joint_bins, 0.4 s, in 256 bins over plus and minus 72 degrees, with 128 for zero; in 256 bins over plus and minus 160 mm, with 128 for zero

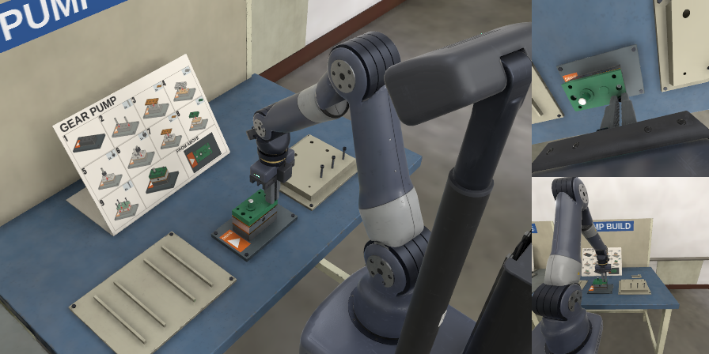R joints 9 30 102 -1 48 167, 439 -63 97, -1 -1 -100, 7 -100 1, 8. Torso joints 535. Base. Camera -222 700 1081, 49 -55 -67, -74 -68 2

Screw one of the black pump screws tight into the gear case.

128 128 128 128 127 108 52 128 128 128 128
